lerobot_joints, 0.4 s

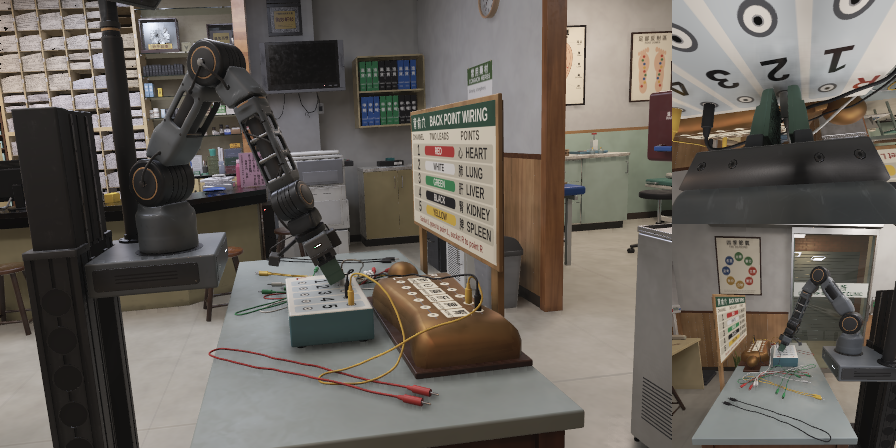R joints 32 31 126 86 13 -116, 441 -190 94, 43 0 -90, 0 100 0, 12. Torso joints 546. Base. Camera 323 -1284 390, 11 98 -16, 99 -12 -6
{"j1.pos": 32.2, "j2.pos": 30.9, "j3.pos": 126.3, "j4.pos": 85.8, "j5.pos": 13.2, "j6.pos": -115.5, "grip.pos": 13, "t1.pos": 546.2, "forward.pos": 0.0, "left.pos": 0.0, "turn_left.pos": 0.0}

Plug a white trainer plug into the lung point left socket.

{"j1.pos": 32.3, "j2.pos": 29.9, "j3.pos": 126.8, "j4.pos": 83.7, "j5.pos": 13.3, "j6.pos": -113.5, "grip.pos": 24, "t1.pos": 546.2, "forward.pos": 0.1, "left.pos": 0.0, "turn_left.pos": 0.0}
